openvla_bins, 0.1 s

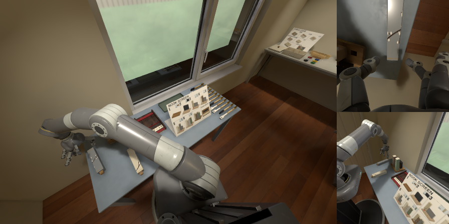R -568 252 773, 0 63 78, -75 52 -42, 68, tips 0 -47 176, 30 119 162, 0 45 178, -30 125 157. Base. Camera 873, 0 -63 -78

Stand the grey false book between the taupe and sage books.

125 129 135 128 128 128 99 128 130 128 128 128 128 128 126 128 128 128 128 128 128 128
